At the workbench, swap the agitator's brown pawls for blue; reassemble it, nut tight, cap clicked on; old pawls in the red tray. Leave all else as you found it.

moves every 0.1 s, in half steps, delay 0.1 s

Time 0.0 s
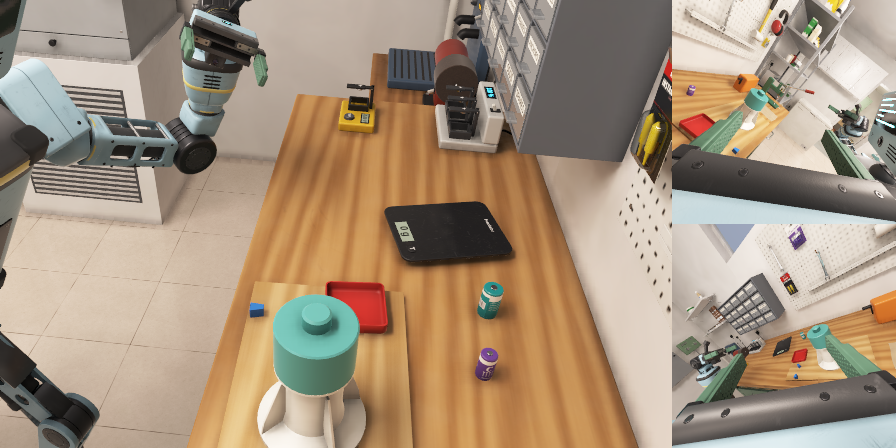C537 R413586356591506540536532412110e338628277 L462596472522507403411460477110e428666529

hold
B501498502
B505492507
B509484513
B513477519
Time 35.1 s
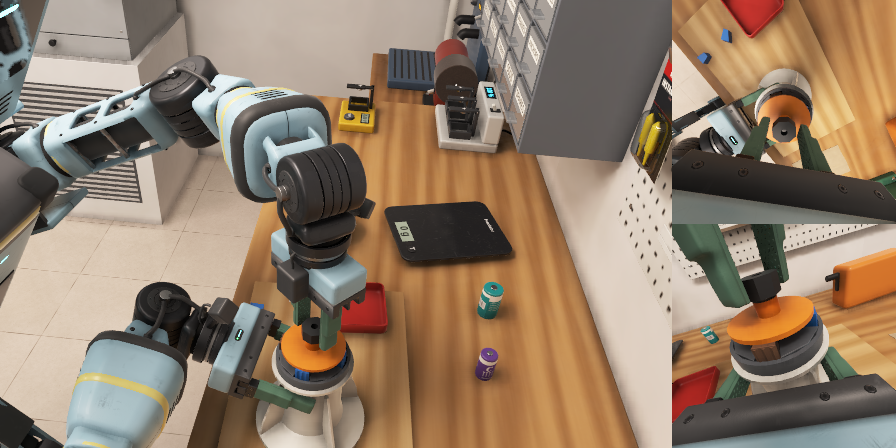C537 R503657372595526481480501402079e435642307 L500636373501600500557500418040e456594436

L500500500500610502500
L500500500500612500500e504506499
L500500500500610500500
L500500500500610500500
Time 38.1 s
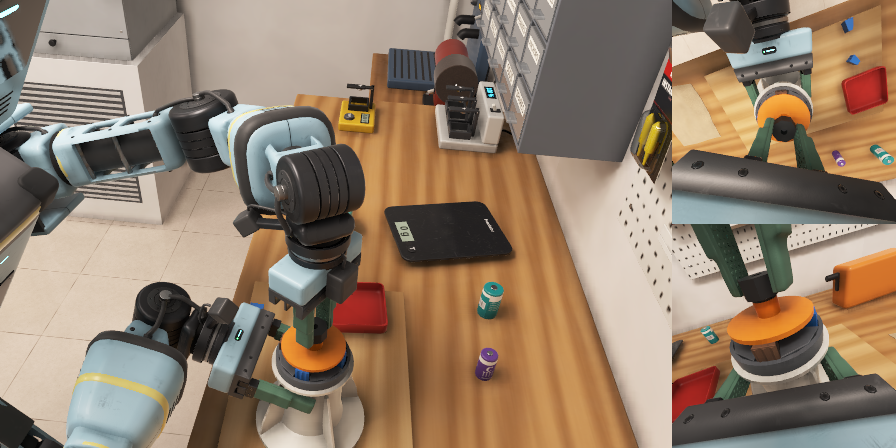C537 R503657372595526481480501402079e435642307 L500636373501600501558499582029e461604436

L500500500498422500500
L500500500498402500500
L500500500500394500500
L500500500500390500500
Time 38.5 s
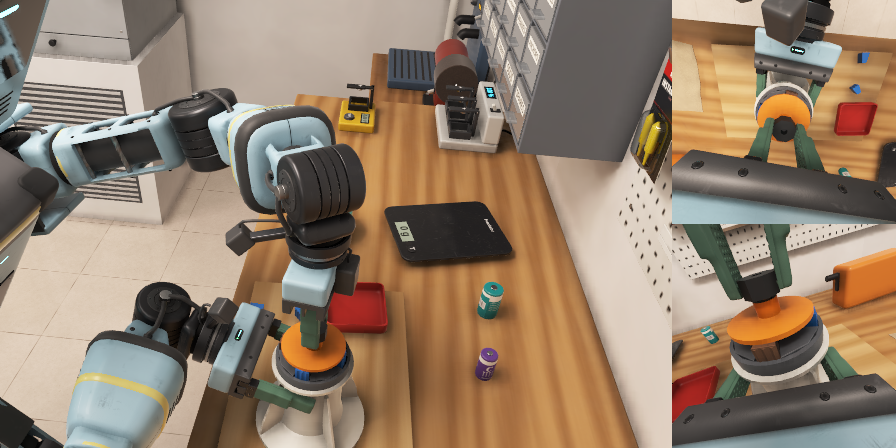C537 R503657372595526481480501402079e435642307 L500636373501600501513499599029e461604436

L500500500498390498500
L500500500500390498500
L500500500500388498500e494484503
L500500500500388498500
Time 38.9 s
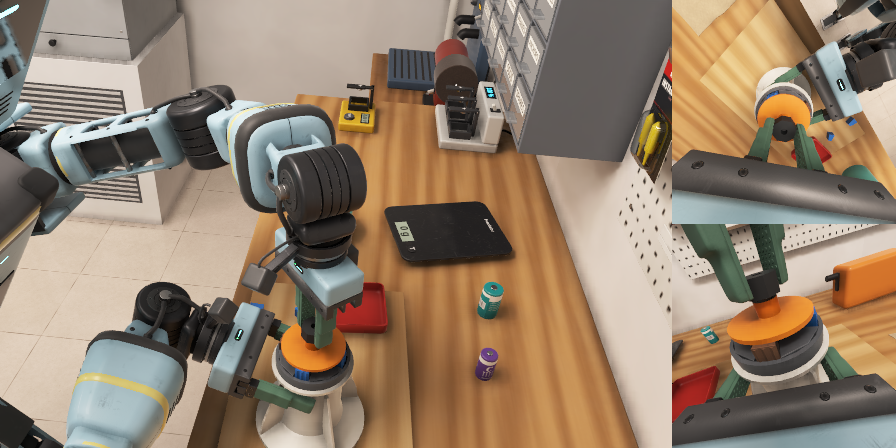C537 R503657372595526481480501402079e435642307 L500636374500600501436499577029e460603435

L500500500500390498500
L500500500500390498500
L500500500500388498500
L500500500500388498500
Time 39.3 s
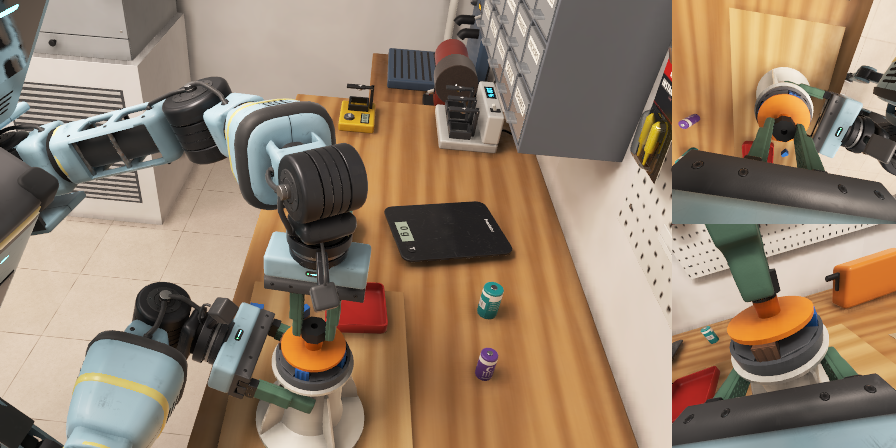C537 R503657372595526481480501402079e435642307 L500635374500600500400500504029e459600436

L502500500502390498500
L502500500502390498500
L502500500502388498500
L502500500502388498500e492482499
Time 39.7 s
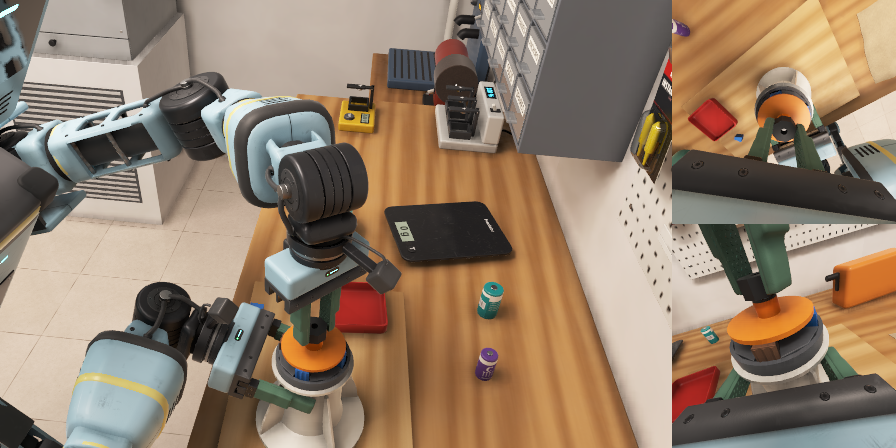C537 R503657372595526481480501402079e435642307 L500635373500600500430500428029e459599436

L502500500502390498500
L502500500502390498500
L502500502502388498500
L502500502502388498500
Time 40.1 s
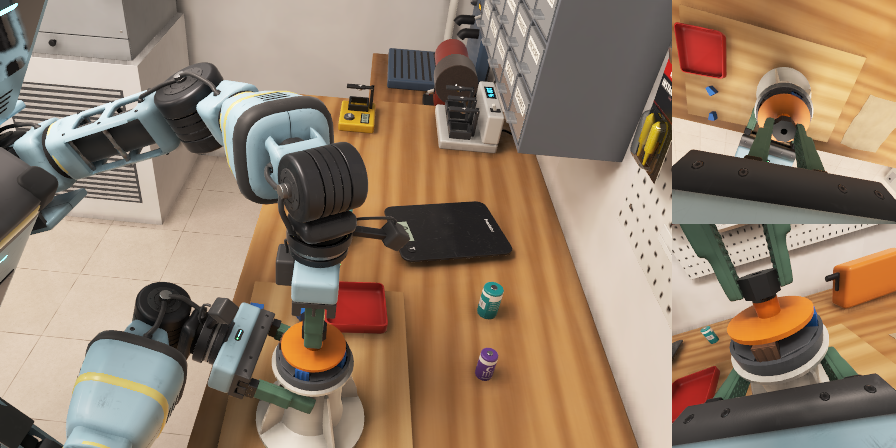C537 R503657372595526481480501402079e435642307 L500635373500600499507499400029e458596436

L502500502502390500500
L502500502502390500500
L500500502504388499500e488482492
L500500502502388500500
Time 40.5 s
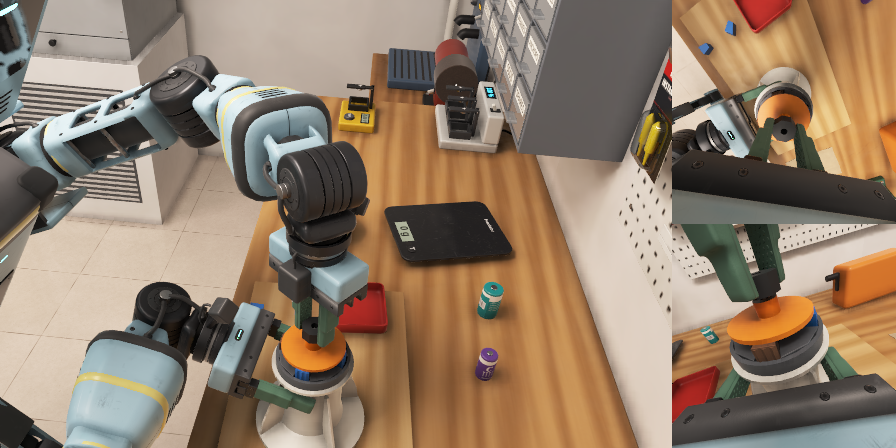C537 R503657372595526481480501402079e435642307 L500635373500600499579499438029e456593436

L500500502502392500500
L500500502502412500500
L500500502502438500511
L500500502502468502500
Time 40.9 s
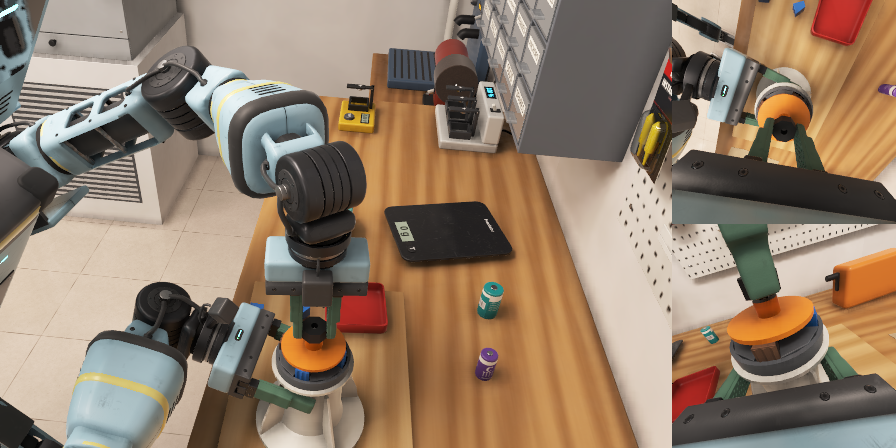C537 R503657372595526481480501402079e435642307 L500635373501600499599499510029e454590435

L500500500
hold
L500500500500506500500
L500500500500540500500
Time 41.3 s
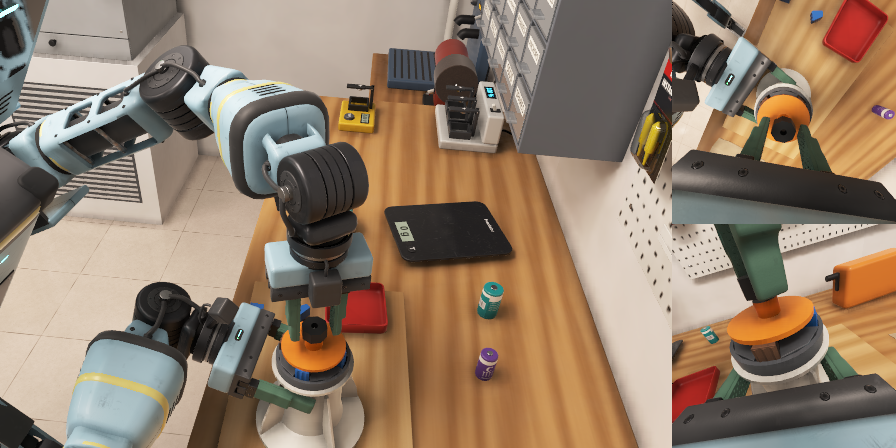C537 R503657372595526481480501402079e435642307 L500635373500600500597500524040e454590434

L500500500500578500500
L500500500500598500500
L500500500500606500500
L500500500500610500500
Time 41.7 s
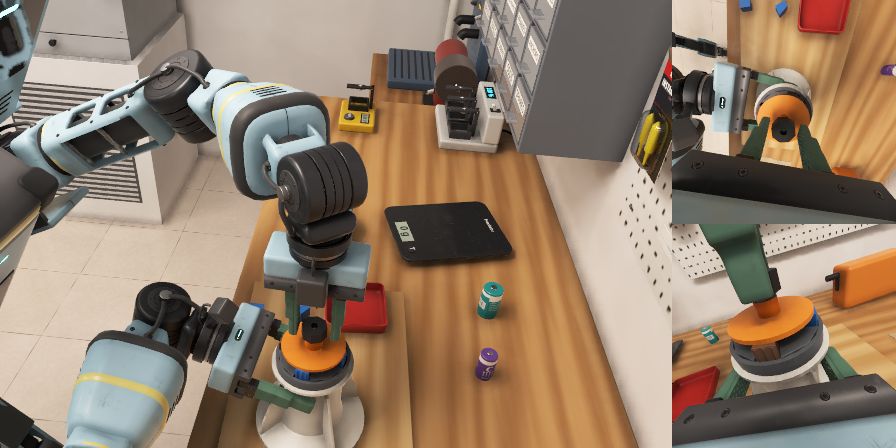C537 R503657372595526481480501402079e435642307 L500635373500600500599500485040e455592435

L500500500500612500500e504506501
L500500500500612502500
L500500498500610500500
L500500500500610500500
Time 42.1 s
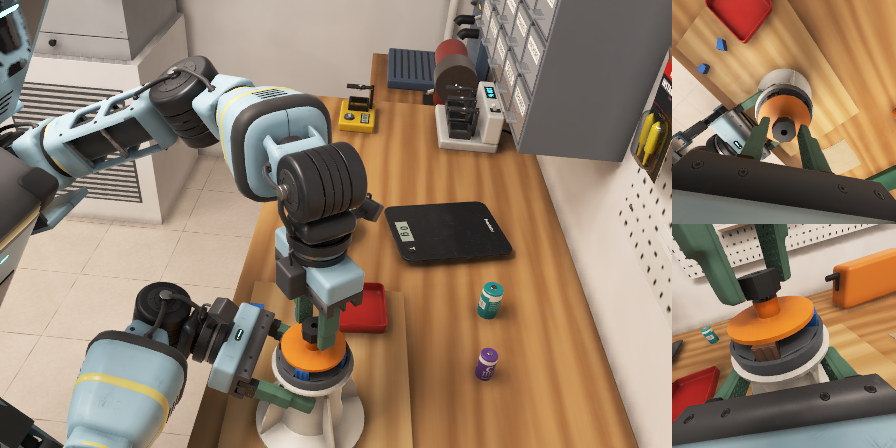C537 R503657372595526481480501402079e435642307 L500635374500600500547500412040e457594436

L500500500500610500500
L500500500500610500500
L500500500500612500500
L500500500500612502500
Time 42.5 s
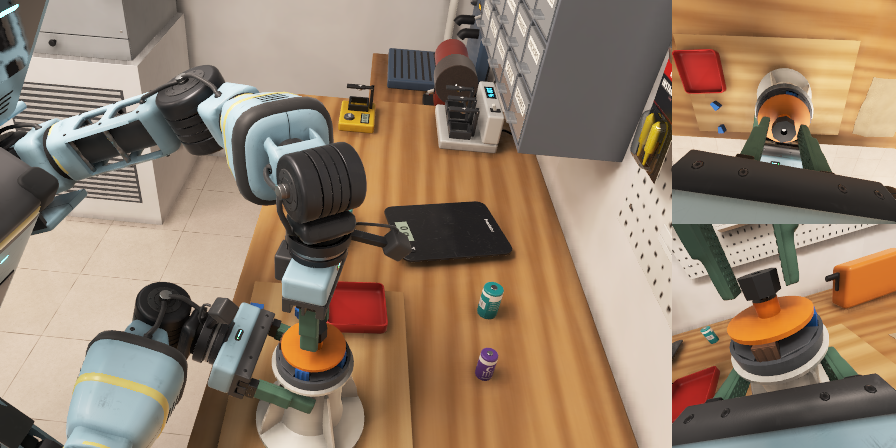C537 R503657372595526481480501402079e435642307 L500635373501600500466500406040e458597436

L500500500500610502500
L500500500500610500500
L500500500500610500500e502504500
L500500500500610500500
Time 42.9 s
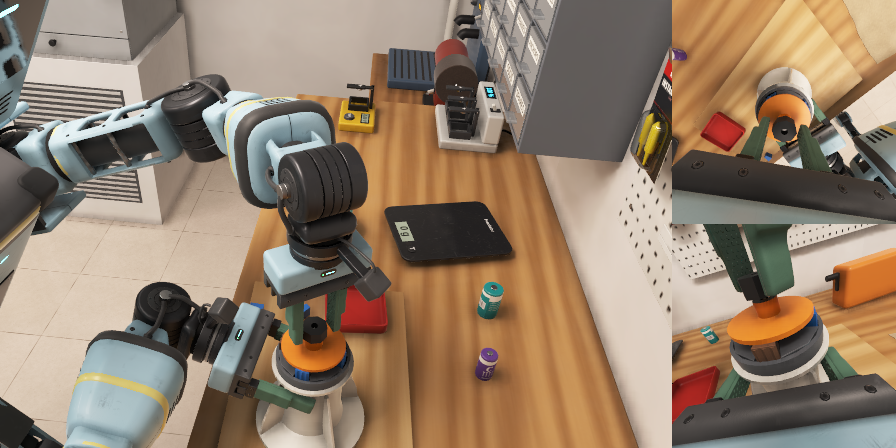C537 R503657372595526481480501402079e435642307 L500635374500600500412500453040e459600436

L500500498500612500500
L500500500500612500500
L500500500500610500500
L500500500500610500500
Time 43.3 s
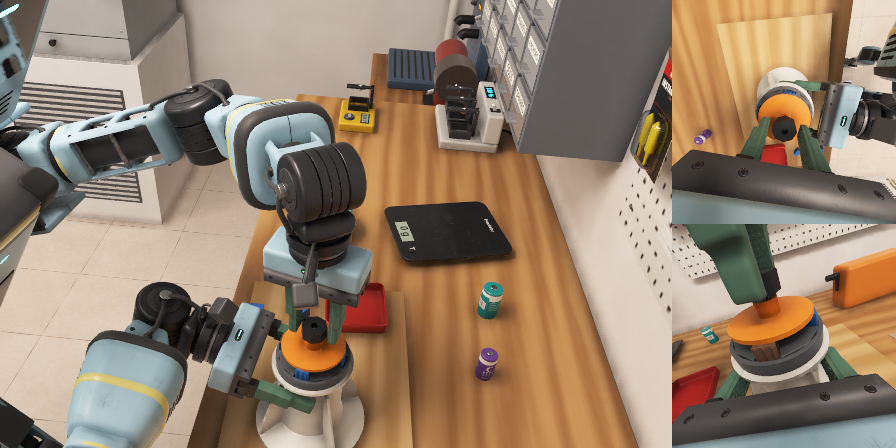C537 R503657372595526481480501402079e435642307 L500635374501600500410500544040e460601436

L500500500502608500500
L500500500502592502500
L500500498500570502500
L500500498500538500500
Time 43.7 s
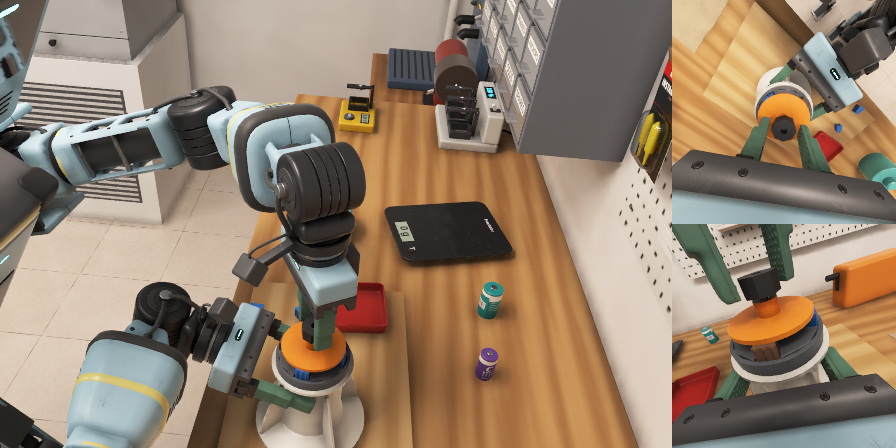C537 R503657372595526481480501402079e435642307 L500635374500600501467500594040e461603435

L500500500500512500500
hold
L500500500500500500460
hold
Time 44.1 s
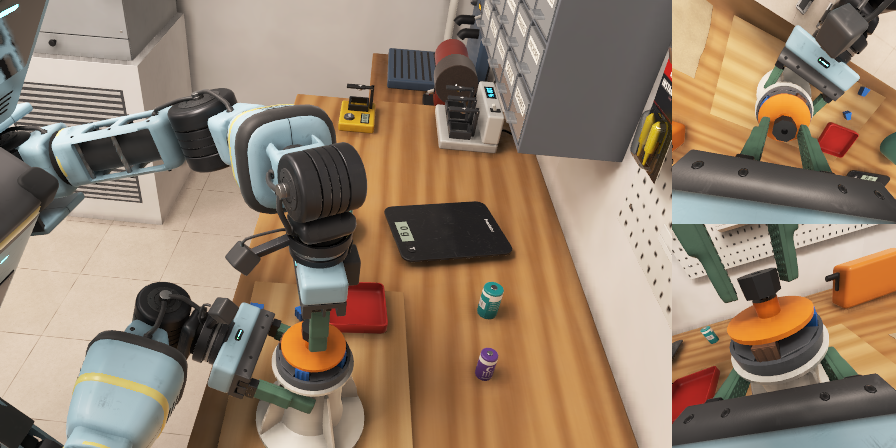C537 R503657372595526481480501402079e435642307 L500635373500600500484500599040e461604435

hold
L500500500
hold
hold
L500500500500458500500e496492503
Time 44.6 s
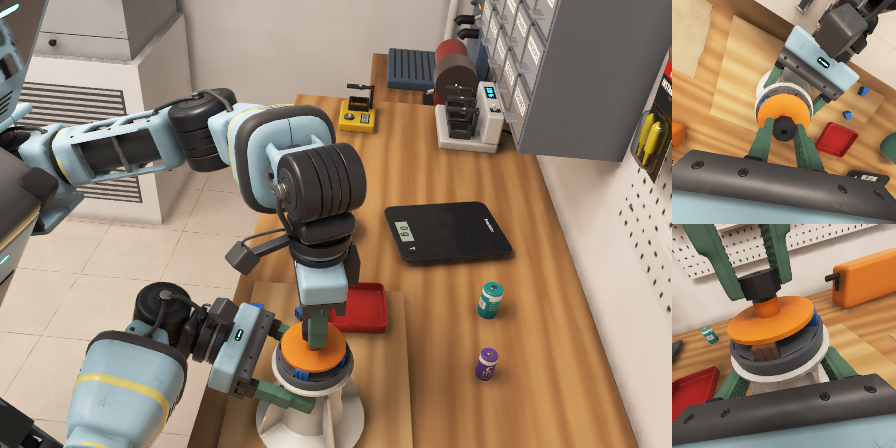C537 R503657372595526481480501402079e435642307 L500635373500600500484500599029e461604435

L500500500500414500500
L500500500500396498500
L500500500500392498500
L500500500500390498500
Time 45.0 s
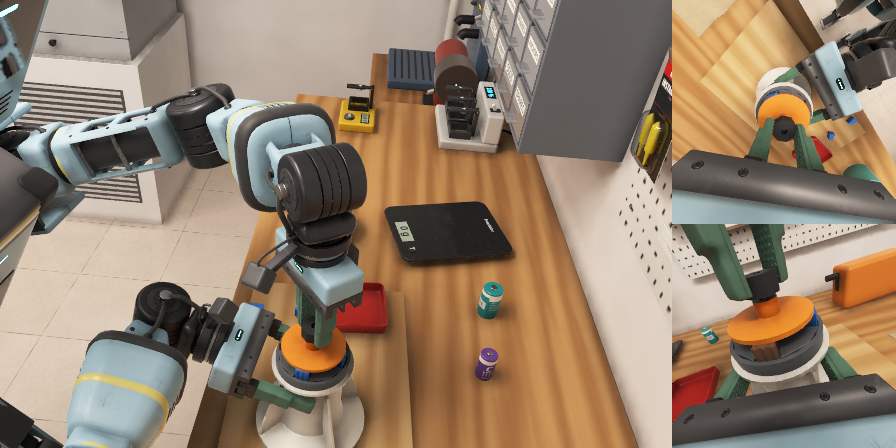C537 R503657372595526481480501402079e435642307 L500635373500600500437500578029e460602436

L500500500500388498500
L500500500500388498500e494486503
L500500500500390498500
L500500500500390498500
